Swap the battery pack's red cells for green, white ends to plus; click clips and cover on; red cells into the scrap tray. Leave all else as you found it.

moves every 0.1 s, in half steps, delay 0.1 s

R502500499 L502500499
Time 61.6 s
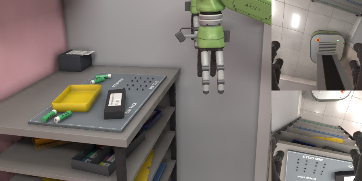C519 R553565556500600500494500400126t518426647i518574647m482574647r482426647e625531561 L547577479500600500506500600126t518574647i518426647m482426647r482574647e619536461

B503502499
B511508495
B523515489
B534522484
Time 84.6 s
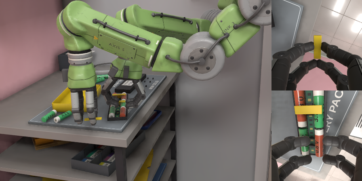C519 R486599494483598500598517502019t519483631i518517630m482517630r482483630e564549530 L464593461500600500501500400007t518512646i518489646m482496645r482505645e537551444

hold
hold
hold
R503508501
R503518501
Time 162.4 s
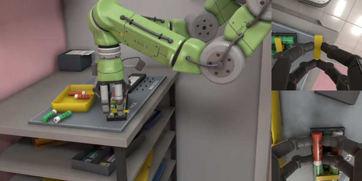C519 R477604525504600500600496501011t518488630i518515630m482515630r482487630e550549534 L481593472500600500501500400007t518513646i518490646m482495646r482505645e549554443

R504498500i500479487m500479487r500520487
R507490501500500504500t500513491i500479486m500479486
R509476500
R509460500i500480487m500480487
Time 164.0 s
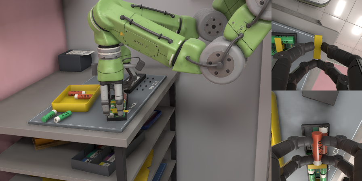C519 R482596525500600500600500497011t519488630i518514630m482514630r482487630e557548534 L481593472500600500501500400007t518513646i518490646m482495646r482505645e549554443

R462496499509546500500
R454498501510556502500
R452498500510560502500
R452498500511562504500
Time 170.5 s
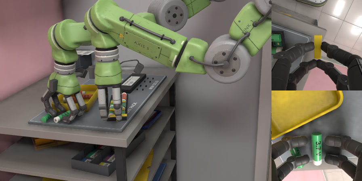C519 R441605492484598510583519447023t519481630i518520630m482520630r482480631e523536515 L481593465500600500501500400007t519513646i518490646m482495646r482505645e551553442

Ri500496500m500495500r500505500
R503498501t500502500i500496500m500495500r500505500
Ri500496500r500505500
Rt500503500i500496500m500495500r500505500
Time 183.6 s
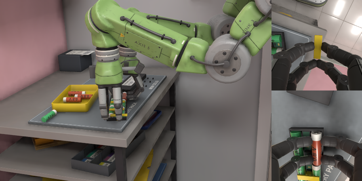C519 R486605525488599500599512501011t518487630i518514629m482514629r482487629e568554535 L481593465500600500501500400007t518513646i518490646m482495646r482505645e551553442

R503506501500500491500t500506496i500492497m500491497r500509495
R503506501500500491500t500507496i500491496m500491496
R504506500500500491500i500490495m500489495r500510495
R504504500500500489500t500508496i500489494m500488494r500511494
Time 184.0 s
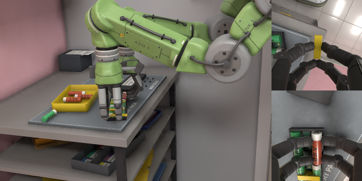C519 R486605525492600500600508501011t518487629i518514630m482514630r482487629e566553535 L481593465500600500501500400007t518513646i518490646m482495646r482505645e551553442

R504504500500500489500
R504504500500500491500t500509495i500487493m500487493r500512493
R503494501
R498482501500500496500t500510494i500486492m500485492r500514492
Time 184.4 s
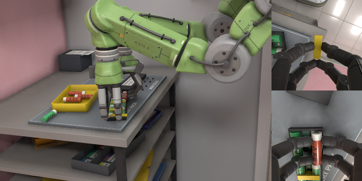C519 R486604525498600500600502501011t518487630i518514630m482514630r482487629e563552535 L481593465500600500501500400007t518513646i518490646m482495646r482505645e551553442

R496468500i500485491m500485491
R494460501t500511493i500484491m500484491r500515491
R482470499i500483490m500483490r500516490e472492497
R473486499501500497500t500512492m500482489e463496497 Le502494499
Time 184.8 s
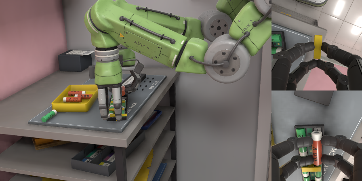C519 R484598525499600500600501500011t518487630i518514630m482514630r482487629e561550535 L481593465500600500501500400007t518513646i518490646m482495646r482505645e551553442

R480496500i500482489r500517489
Ri500481488m500481488
Rt501513491m500480488r500518488
Rt501514491i500480487m500479487r500519488
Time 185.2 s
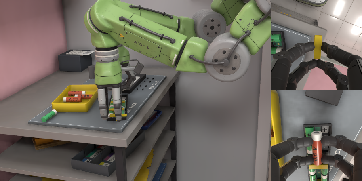C519 R481597525500600500600500501011t518487630i518514630m482514630r482487629e556549534 L480593465500600500501500400007t518513646i518490646m482495646r482505645e551552442

R502498499498502501500
R489494496497506499500t499514490i500478485m500478485r500520486
R474490492498514496500
R447490484498530495500
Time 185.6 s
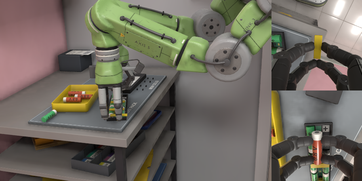C519 R479596525500600499600499497011t518487629i518514631m482514631r482487629e555549534 L481593465500600500501500400007t518513646i518490646m482495646r482505645e551552442

R421494474494544492500
R405496468495554489500t501515489i500477484m500476484r500521486
R400498468494556487500
R408504471495554489500t501516489i500476483m500475483r500522485
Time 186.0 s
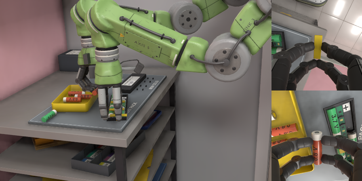C519 R463596519508600495593491466011t517487629i518514631m482514631r482487629e537542532 L481593465500600500501500400007t518513646i518490646m482495646r482505645e551552442

R426508476498546490500
R453514484499530494500
R474518492500516500500t501515489i500477484m500476483r500521486
R490524498
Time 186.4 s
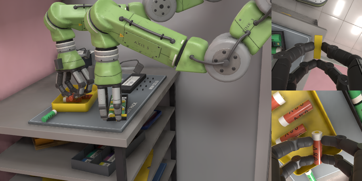C519 R448599514513599491579484441011t518487630i518514631m482514631r482487629e517530529 L481593465500600500501500400007t518513646i518490646m482495646r482505645e551552442

R497522499t500511493i500482490m500482489r500516491
R502514499t500504498i500493497m500493497r500506498
Rt499499500i500501500m500501500r500500501
Rt500498500r500499500
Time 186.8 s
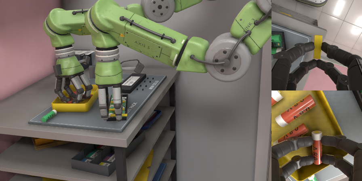C519 R448602514512599491579485440011t518487630i518514631m482514631r482487630e516531529 L481593465500600500501500400007t518513646i518490646m482495646r482505645e551552442

Rt499497500i500503500m500503500r500498499
Rm500503500
Rr500497501
Rt501499501
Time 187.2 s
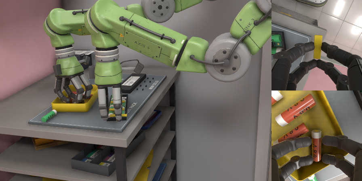C519 R448602514512599491579485440016t518485630i518517631m482517631r482485629e516531529 L481593465500600500501500400007t518513646i518490646m482495646r482505645e551552442

Rt501499501
hold
Rt500499500m500500499
R503500501
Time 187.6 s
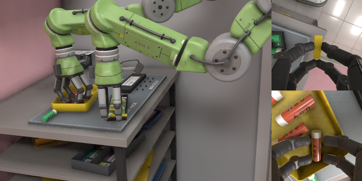C519 R448602514512599491579485440018t518484631i518517631m482517631r482484630e516531529 L481593465500600500501500400007t518513646i518490646m482495646r482505645e551552442

hold
hold
R503480501
R501460502499500498500
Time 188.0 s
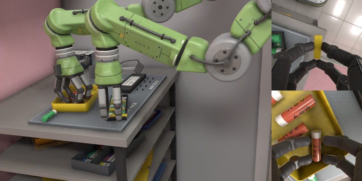C519 R448602514512599491579485440018t518483630i518517631m482517630r482484630e516531529 L481593465500600500501500400007t518513646i518490646m482495646r482505645e551552442

R500452500 Lt501480490i499529484
R503456501
R504472500
hold
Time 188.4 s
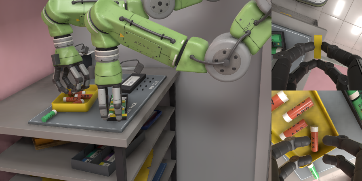C519 R447593514512599491579485440018t518483630i518517631m482517630r482484630e516528529 L481593465500600500501500400007t519513646i518490646m482495646r482505645e551552442

hold
hold
B500501499
B502508492
B506522480
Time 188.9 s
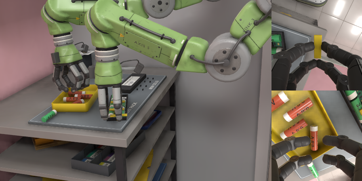C519 R448593514513599491579484440018t518483630i518517631m482517630r482484630e516528529 L481593465500600500501500400007t519513646i518490646m482495646r482505645e551552442

B511536466
B514545457
B515547455
B513542460
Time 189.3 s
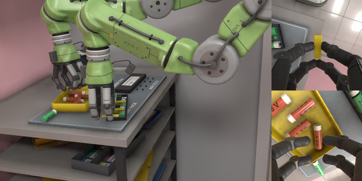C519 R445592515511599489573484434018t518483630i518517631m482517630r482484630e514528524 L473593463500600500492500400007t519513646i518490646m482495646r482505645e541552433

B509531471
B505516485
hold
hold
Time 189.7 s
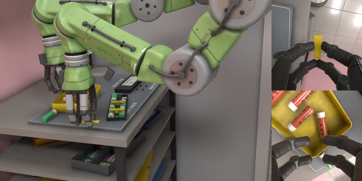C519 R439593513511599489567484427018t518483630i518517631m482517630r482484630e511528518 L463594459501600501484501401007t519513646i518490646m482495646r482505645e529552425

hold
hold
hold
hold
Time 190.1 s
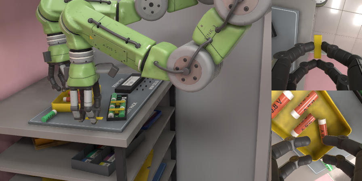C519 R441593516511599488567484428018t518483630i518517631m482517630r482484630e511528518 L465593462500600500484500401007t519513646i518490646m482495646r482505645e529552426

hold
hold
hold
hold
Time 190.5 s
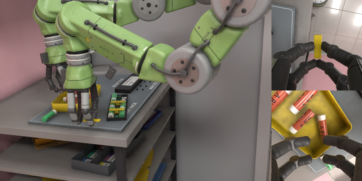C519 R440593514511599489567484428018t518483630i518517631m482517630r482484630e510528518 L464594460501600500484500401007t519513646i518490646m482495646r482505645e529552425

R498498489502492503500t500496500i500504499m500504500r500495500
R489498473502480506500
R481498455504468509500i500503500
R476500444506458513500
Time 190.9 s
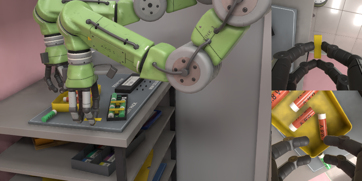C519 R439593512509599490572486432023t518480631i518520630m482520630r482481630e510528516 L464593461500600500484500401007t519513646i518490646m482495646r482505645e529552425

R474504436510452515500
R476510439509452513500
R484518455507464510500
R490522475504478507500
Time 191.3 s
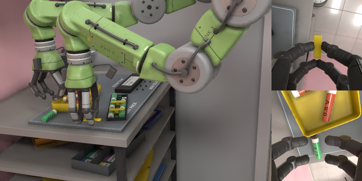C519 R432594499502600498592497462026t518479630i518521631m482521630r482479630e508529507 L464593460500600500484500401007t519513646i518490646m482495646r482505645e529552425

R497524488502490503500
R499522496
hold
R503502501
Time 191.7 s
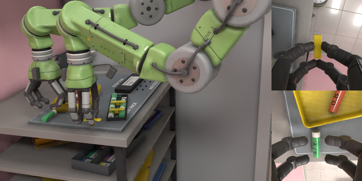C519 R431600496501600500595500468026t518479630i518521631m482521630r482479630e507529506 L464593460500600500484500401007t519513646i518490646m482495646r482505645e529552425

hold
hold
hold
hold
R501508497
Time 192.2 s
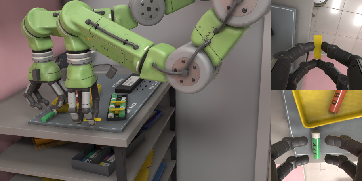C519 R431600496500600500595500468026t518479630i518521631m482521630r482479630e507530506 L464593460500600500484500401007t519513646i518490646m482495646r482505645e529552425

R498518494
R500526493
R501526497
R504518499 Lt499480490i501529484
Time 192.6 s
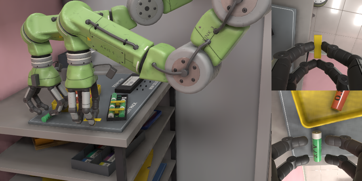C519 R431604495500600500595500468026t518479630i518521631m482521630r482479630e506529506 L464593460500600500484500401007t519513646i518490646m482495646r482505645e529552425

Li501529484
R503498501 Li501529484
Rt500505500i500497500m500498500r500502500 Li501529484
Rt500507500i500495500m500495500r500505500 Li501529484
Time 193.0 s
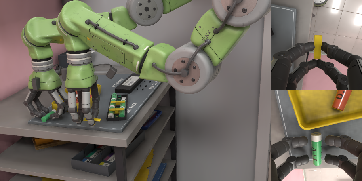C519 R431605495500600500595500468026t518479630i518521631m482521630r482479630e506529505 L464593460500600500484500401007t518513646i518490646m482495646r482505645e529552425

Ri500495500 Li501529484
Ri500495500m500495500r500505500 Li501529484
Rt500502500i500495500m500495500r500505500 Li501529484
Ri500495500m500495500r500505500
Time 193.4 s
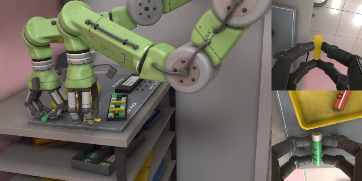C519 R430606495500600500595500468013t518486630i518515631m482516630r482484630e506529505 L464593460500600500484500401007t518513646i518490646m482495646r482505645e529552425

Rt500502500i500495500m500495500r500505500
Rt500498500i500500499m500500501r500502500
Rt500502498i500495496m500496497r500504497
Rt500505496i500490493m500491494r500509494
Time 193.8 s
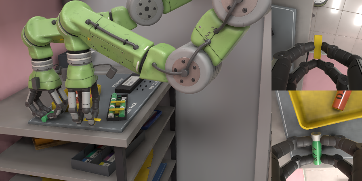C519 R431605495500600500595500468011t518486631i518513631m482514631r482487631e506529505 L464593460500600500484500401007t518513646i518490646m482495646r482505645e529552425

Rt500508495i500487492m500487492r500513492
Ri500487493m500488493r500513493
Rt500507496
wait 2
R503482501
R504464502
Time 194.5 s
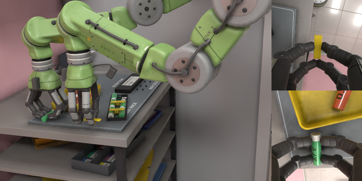C519 R431605495500600500595500468011t518486630i518513630m482513630r482486631e506529505 L464593460500600500484500401007t518513646i518490646m482495646r482505645e529552425

R512454507499498503500
R526458514499496503500
R560472532502490503500
R590486550506486506500
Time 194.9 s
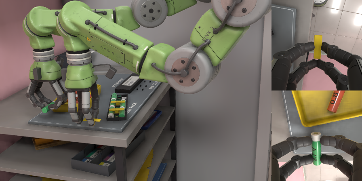C519 R434597497498600500595502470011t518486630i518513630m482513630r482486631e514534507 L464593460501600500484500401007t518513646i518490646m482495646r482505645e529552425

R608496560506482506500
R609498561506482506500
R608502560506482506500
R606502561506482506500
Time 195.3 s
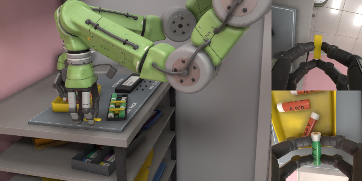C519 R455596509493600504598508482011t518486630i518513630m482513630r482486631e539546512 L464593461500600500484500401007t518513646i518490646m482495646r482505645e529552425

R605502559505482504500
R604502558507482503500
R596504553508484504500e597524504
R583506545507486503500e585522501 Le498502501
